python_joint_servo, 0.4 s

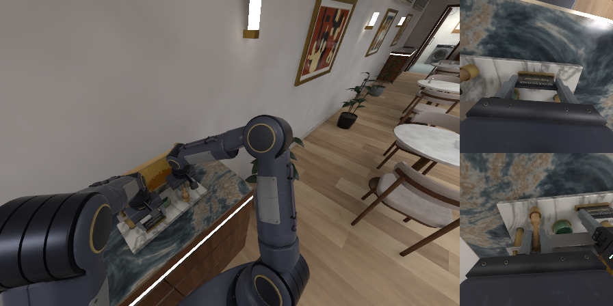R joints -9 33 13 96 -36 48 24, 521 -89 127, 25 8 -97, -29 96 0, 14. L joints -51 49 -43 96 15 52 25, 467 60 75, 0 0 -100, -29 96 0, 79. Torso joints 583. Base. Camera 45 -45 686, 65 -40 -65, -53 -85 0
right.servo_j([-0.161, 0.580, 0.221, 1.681, -0.630, 0.835, 0.411])
right.gripper.move(0.014)
left.servo_j([-0.885, 0.852, -0.748, 1.669, 0.259, 0.908, 0.431])
left.gripper.move(0.079)
torso.move(0.583)
base.move(0.000, 0.000, 0.000)

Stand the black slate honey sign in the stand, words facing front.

right.servo_j([-0.160, 0.607, 0.202, 1.700, -0.650, 0.788, 0.428])
right.gripper.move(0.000)
left.servo_j([-0.878, 0.862, -0.741, 1.676, 0.263, 0.887, 0.427])
left.gripper.move(0.069)
